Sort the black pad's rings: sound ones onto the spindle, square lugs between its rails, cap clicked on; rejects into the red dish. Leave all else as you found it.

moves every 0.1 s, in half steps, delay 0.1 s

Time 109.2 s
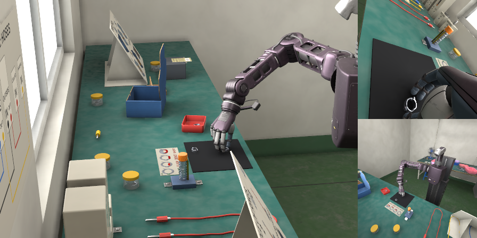C523 R537709689500600500442500419030t512518605i520560605m505560605r492534555l482533550e600638742

hold
hold
Rt500506500i500495500m500495500
R500502500
Rt500507500m500495500
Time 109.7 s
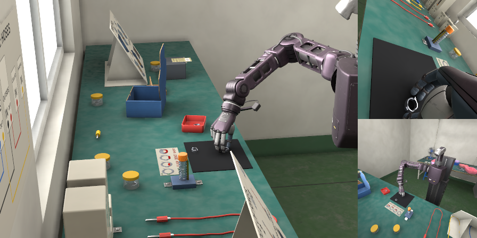C523 R537709689500600501442500419028t512518605i520558605m505558605r492534555l482533550e600639741

R499502498t500508499i499495500m500495500
Rt500508499i500495500m500495500
Rt500509499i500495500m500495500
Ri500495500m500495500
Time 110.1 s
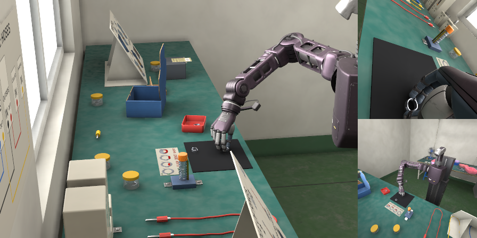C523 R537709689500600501441500419018t512521605i520552605m505552605r492534555l482533550e600638741

Rt500503499i500498500m500494500
Rt500507498i499498499m500498499
Rt501510498i499498499m500498498r500500498l501501498
Rt501510498
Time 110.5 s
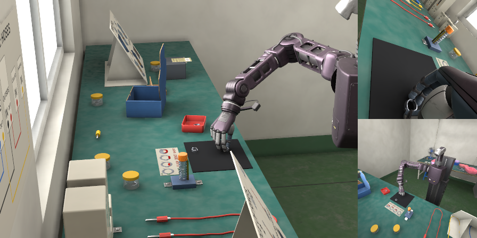C523 R537709689499600501442500419016t512522605i520550605m505550606r492534555l482533550e600639741

R501494497r500500497
R499478498l500500498
R493454515500502500500
R480434545500508500500t500507498i499496499r500500498l500500498
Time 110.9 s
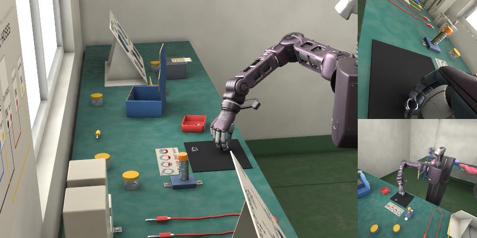C523 R537706689500600501441500419015t513524605i520552606m505551605r492534552l482534547e601638742

R469432577500516500500
R460442600500518500500e522488507
R455458610500518500500e510492503
R452472613500518500500r499501499l500501499e497494499
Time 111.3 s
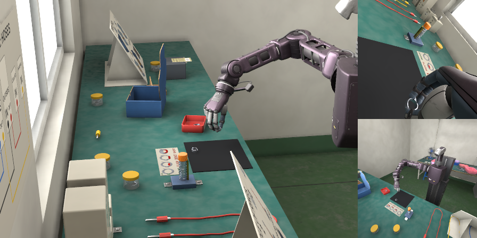C523 R531695705500600500434500425015t512524605i520552606m505551605r492534551l482534546e605636743

R452482613500518500500
R453490615500518500500
R453500615502518499500
R453512615503520501500
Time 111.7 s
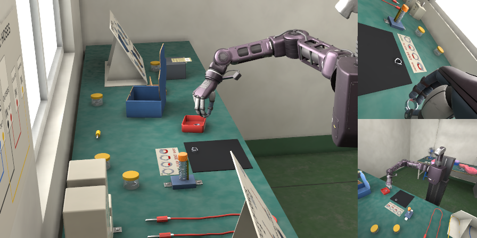C523 R522691727500600499426500433015t512524605i520552606m505551605r491535550l482535545e603636742

R459522598503516501500
R472532568503512501500
R485530535
hold
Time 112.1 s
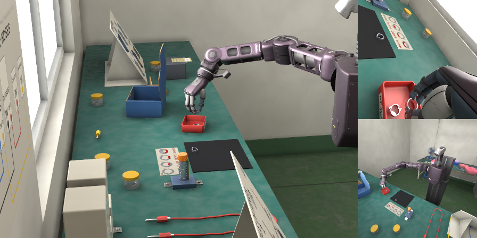C523 R515696744500600500420500440015t512524605i520552606m505551605r491535550l482535545e594640739

R500504500
hold
hold
hold
hold
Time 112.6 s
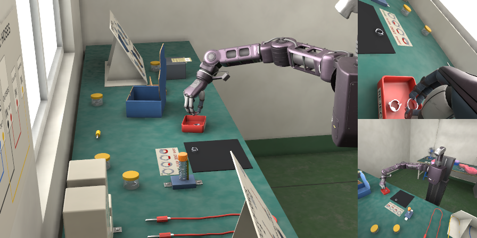C523 R514698745500600501419500441015t512524605i520552606m505551605r491535550l482535545e593641738

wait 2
R503512501
R503526501499502498500
R503540501
R502544499e491518493
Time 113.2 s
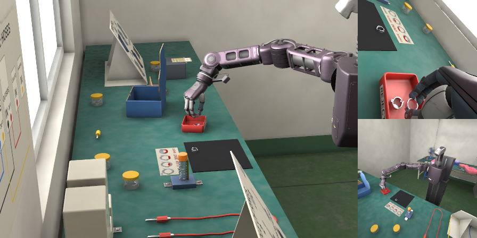C523 R515701746500600500419500441015t512524605i520552606m505551605r491535550l482535545e592643738

R502538499e489516493
R501526497
hold
R503508497500498500500
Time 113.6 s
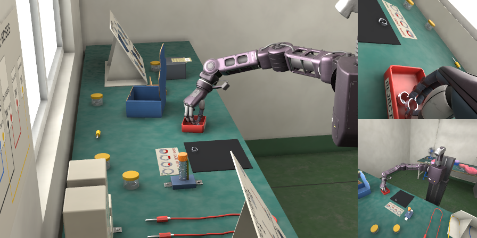C523 R514707746500600500419500442015t512523605i520551605m505551605r491535550l482535545e590645736

hold
hold
Rt502508499
Rt501504499i500499499m500498499
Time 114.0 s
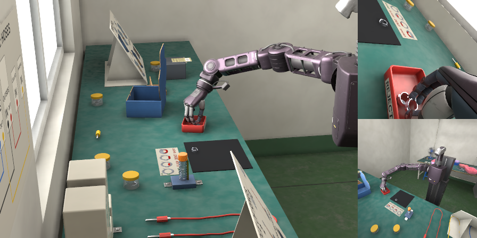C523 R514707746499600500419499441015t512523605i519550605m505551605r491535550l482535545e590646736

Rt500501500i500501500m500501500
Rt500498500i500502500m500503500
Rt500496500i500505501m500505500
Rt501493500i500510501m500509500r500500501l500500501
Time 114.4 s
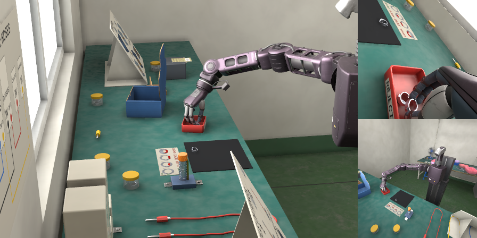C523 R514707746499600500419499441019t511521605i519551605m505553605r491535550l482535545e590646736

Ri500511501m500507500r500499502l500498502
Rt501499500i501510500r500498503l500499503
Ri501503500r500498503l500500502
Ri500499500l501500501
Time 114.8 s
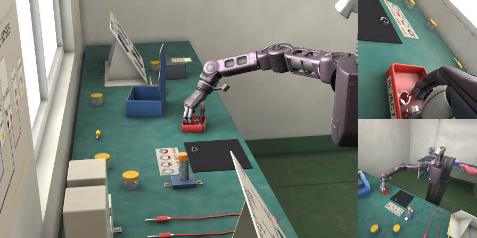C523 R515708746500600500419500441033t512516605i520563605m505560605r491533552l482533547e590646736

Rt500502500i500497500r500500502l500500501
R502486499l500500501
R502468499l500500501
R501446485500514500500r500501501
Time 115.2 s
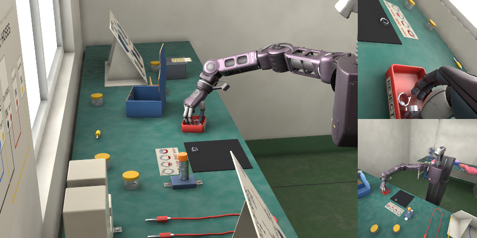C523 R515707746500600500419500441030t512518605i520560605m505560605r491533554l481534548e590646736

R499434458502538499500
R499438434502556499500l501500501e554434525
R502458425500560500500
R501476421498560501500
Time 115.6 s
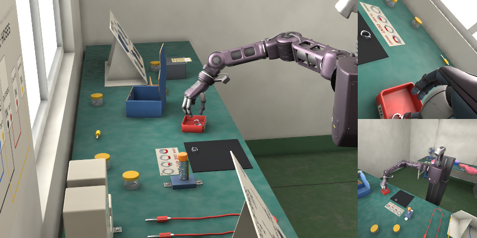C523 R514696738501600501407501463030t512518605i520560605m505560605r491534555l482534549e598637740

R501490421498560501500l500499501e508466499
R500494419498560501500e492484495
R500496419498562501500e480504492
R498498411500570500500e457508482
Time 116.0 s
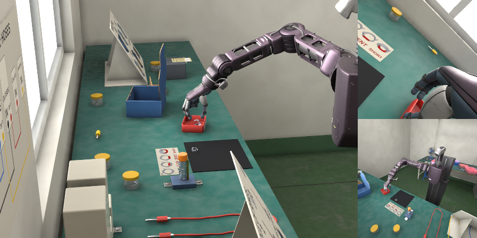C523 R515694723501600500400501501030t512518605i520560605m505560605r491534555l482533550e600629740

R497504403500578500500e432502465
R495510398501582502500e411494447
R497516399499582503500e400488430
R498526401498582501500e391490410
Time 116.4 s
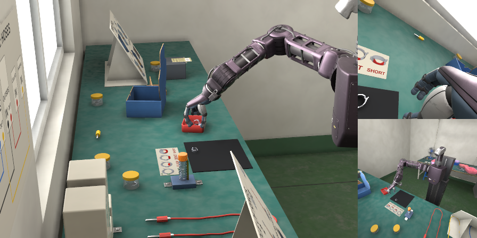C523 R514695705501600500413501549030t512518605i520560605m505560605r491534555l482533550e588630735

R499534411500576500500e397484397
R501540434500560500500e420488410
R500536460500538500500e448494434
R503524484500518500500e475502467
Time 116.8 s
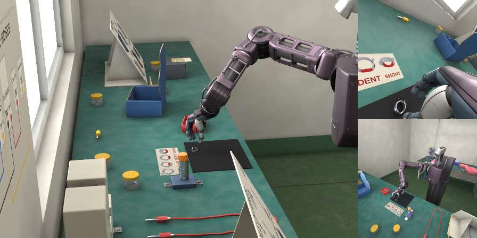C523 R513702690500600499443501582030t512518605i520560605m505560605r491534555l482533550e569627717

hold
hold
hold
R499500498500500500500
R494506502500506500500
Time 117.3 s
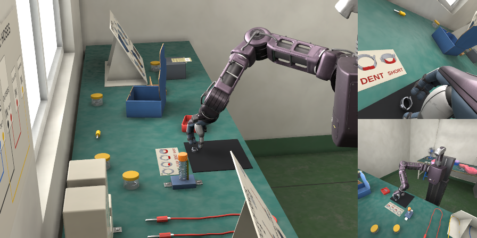C523 R513704689500600499447501585030t512518605i520560605m505560605r491534555l482533550e566627713

R492516507501510502500e491502486
R494522506501510502500e490500484
R498524501e490502484
R501516497e495502493
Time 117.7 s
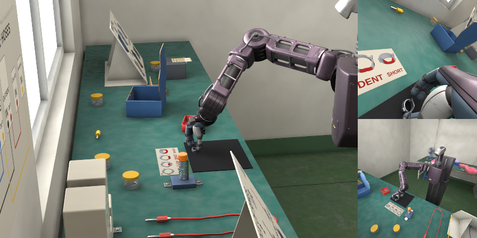C523 R512707690500600500452500587030t512518605i520560605m505560605r491534555l482533550e564628711

R502508499
hold
Rt500500499
hold
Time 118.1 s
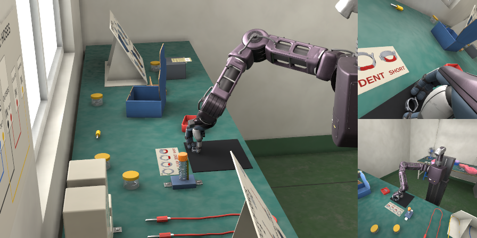C523 R512709690500600499452500588030t513518605i520560605m505560605r491534555l482533550e564628710

Rt500506500i500495500m500495500
R501500497t500505500
Ri500495500m500495500
Rt500505500i500494500m500495500
R501500497t500505500i500494500m500495500
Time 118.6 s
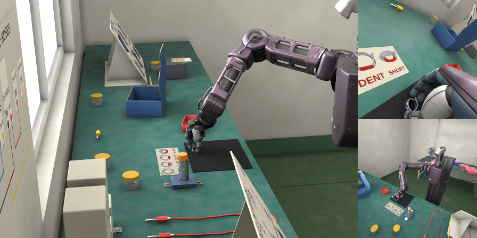C523 R512709690500600500452500588022t512522605i520556606m505555605r491534555l482533550e563628710

Ri500494500m500495500
R501500497t500500499i500492499m500499500
Ri500491499
Rt500505499i499496499m500498499
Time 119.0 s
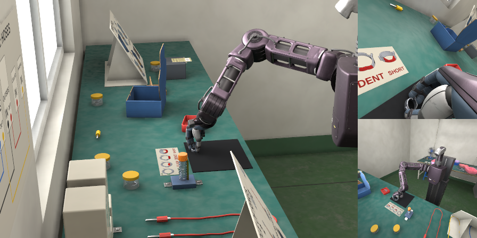C523 R512709690499600500452500588017t512523605i521552606m505552606r491534555l482533550e564628710

Rt501511498i499497498m500496498r500500498l500500498
Rl501500498
R501498497t502509498m500497499r500500497
R502484499i499495499l501500498
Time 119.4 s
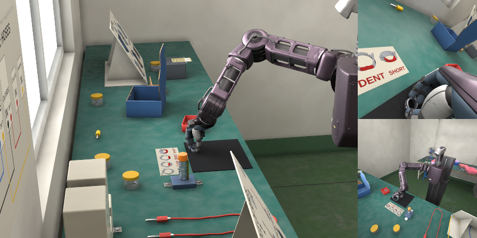C523 R512709690500600500452500588015t512525605i521552606m505552605r491534554l482533549e563628710

R502464506r500500498
R500438534500510500500e519450510
R498424571500520500500m500496499r500501498l500500498e532440523
R497428603500528500500e541452536
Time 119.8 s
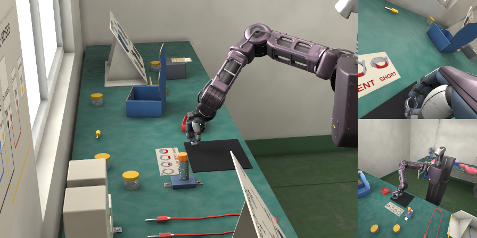C523 R512701694500600500455500589015t513525605i521552606m505552605r492534552l482533547e565624711

R499448620502528499500
R498468628502528499500
R495482632502530499500
R495498634500530500500
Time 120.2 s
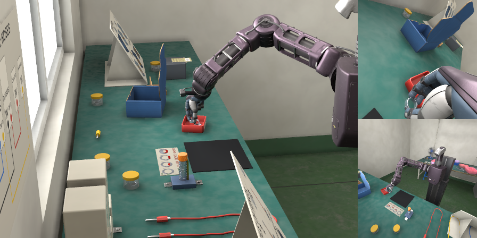C523 R511692717500600499473500596015t513525605i521552606m505552606r492534550l482533546e573618719

R496512625500528500500
R499526596501520502500
R500534558503514501500
R501526525t500507498m500496498r500501499l500501499
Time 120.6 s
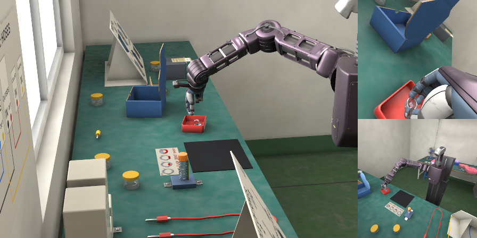C523 R511695739500600499489501599015t513525605i521552606m505552606r492534550l482533546e576624724

hold
hold
hold
R499510498
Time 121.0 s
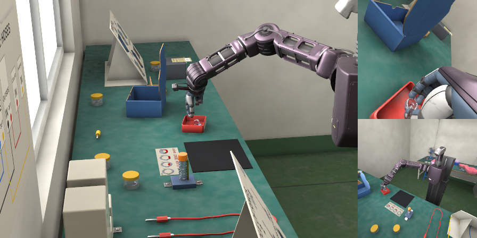C523 R511697741500600500491500600015t513524605i521552606m505551605r492535549l482534545e576626724

R499522498
R499536498
R499538498
R501532497
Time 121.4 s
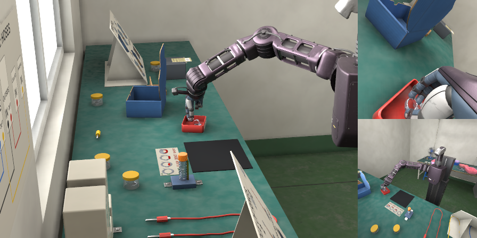C523 R510702741500600500491500600015t513524605i521552606m505551605r492535549l482534545e575629724

R501520497
R501510497
hold
hold
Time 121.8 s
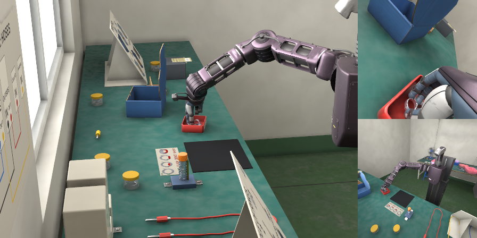C523 R510706741500600500491500600015t513524605i521552606m505551605r492535549l482534545e574632723

hold
Rt500504499i499498499m500499499
Rt501500500i500499500m500499500
Rt500498500i500502500m500502500
R502494499t500496500i500504500m500504500
R502484499t500493500i500510500m500509500r500500501l500500501e502486499
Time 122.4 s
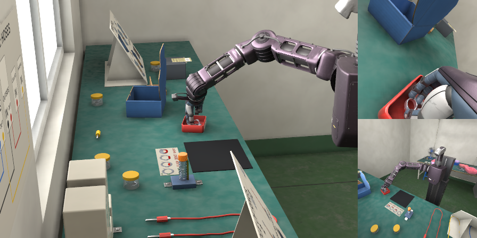C523 R510706741500600500491500600017t513523605i521552606m505552605r492535549l482534545e574632723

R502466499t500494500i499509499m500508500r500500502l500499502
R501438497t500498500i499505499m500505500r500500503l501498502
R501416497l501499502
R503404497i500499500
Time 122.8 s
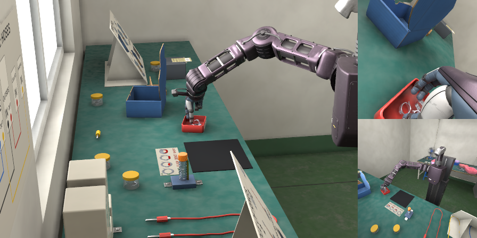C523 R510701741500600500491500600032t513517605i520561605m505560605r492535551l482533546e575628724

R504404499t500501500r500500502l500500502e518452502
R502420499
R501442497
R501470497r500499501l500500501
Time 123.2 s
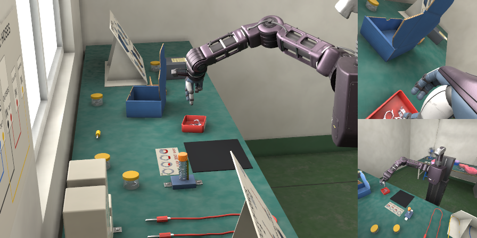C523 R510683741500600500491500600030t513518605i520560605m505560605r492535554l482532548e578619724

hold
hold
R501498497r500499501l500501501
hold
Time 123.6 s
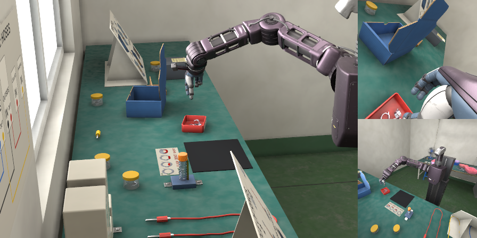C523 R510679741500600500491500600030t513518605i520560605m505560605r492534555l482532549e579618724

hold
hold
hold
hold
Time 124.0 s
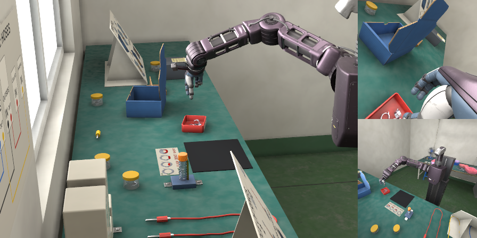C523 R510679741500600500491500600030t513518605i520560605m505560605r492534555l482533550e579618724

hold
hold
hold
hold
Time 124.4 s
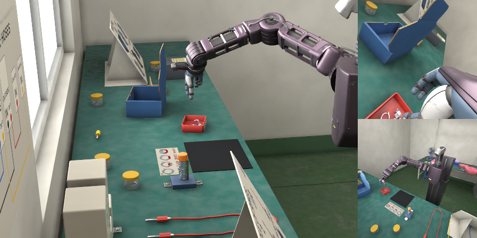C523 R510679741500600500491500600030t513518605i520560605m505560605r492534555l482533550e579618724

done
